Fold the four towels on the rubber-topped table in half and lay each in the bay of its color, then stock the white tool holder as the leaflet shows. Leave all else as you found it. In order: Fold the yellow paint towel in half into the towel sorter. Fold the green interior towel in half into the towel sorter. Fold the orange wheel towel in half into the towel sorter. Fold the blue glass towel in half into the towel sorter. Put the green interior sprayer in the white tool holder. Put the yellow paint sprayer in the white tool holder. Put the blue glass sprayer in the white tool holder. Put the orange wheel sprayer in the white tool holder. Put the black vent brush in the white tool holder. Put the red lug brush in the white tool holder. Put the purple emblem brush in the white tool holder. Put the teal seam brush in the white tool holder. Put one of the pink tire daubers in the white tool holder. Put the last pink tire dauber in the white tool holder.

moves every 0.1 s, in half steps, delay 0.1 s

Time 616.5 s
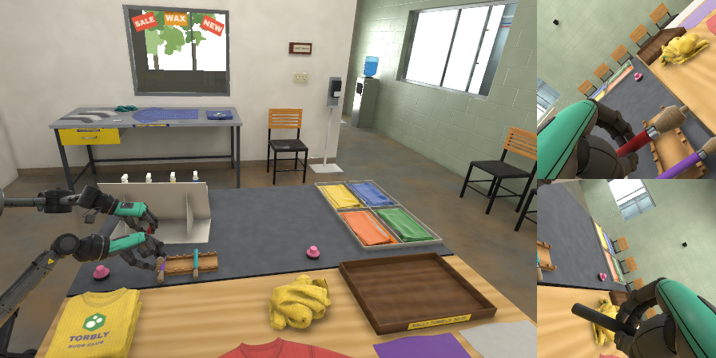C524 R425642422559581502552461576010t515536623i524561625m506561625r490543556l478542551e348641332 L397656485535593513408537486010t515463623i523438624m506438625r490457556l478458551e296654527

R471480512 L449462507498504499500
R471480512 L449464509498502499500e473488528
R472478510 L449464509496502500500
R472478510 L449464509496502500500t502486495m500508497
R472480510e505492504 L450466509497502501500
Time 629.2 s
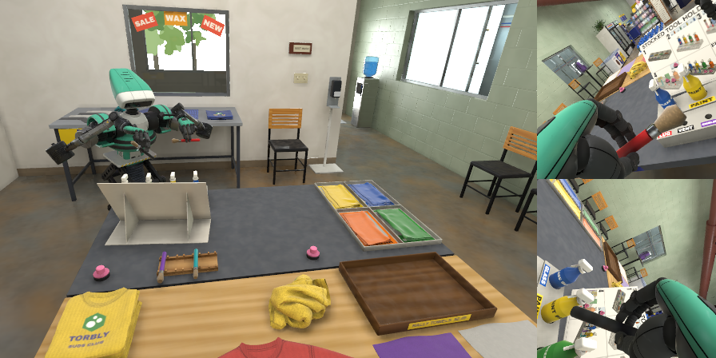C524 R352629615527581448591461487010t514536623i524560625m507562625r490543556l478542551e245639625 L390634681521593468450538578010t516464623i524439624m507438625r490457556l478458551e397649779

hold
Rt502517493
hold
hold
R501500504t502516494 L503500500498500501500
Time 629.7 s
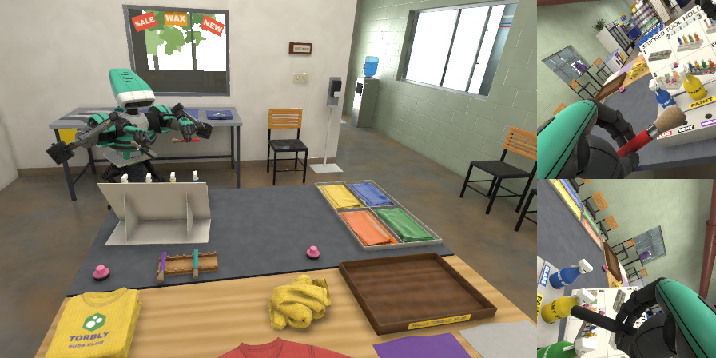C524 R353629615527581448591461487010t515537623i524561625m507562625r490543556l478542551e245639625 L390634681521593468450538578010t516464623i524439624m507438625r490457556l478458551e397649779

R504500507497498500500t502514495i499494498m499491496 L507502502497500503500t500488496i499506498m499506498
R506502513496496501500t502513496 L514502504497500505500t500489496m499505498
R507504518493494501500t501512496i499495498m499492496 L520504504494500508500t500490497i499505499
R510506523491492502500m499493497 L525506502492500512500t501491497
R514506528490490504500t501512496 L530508503491500514500m500504498
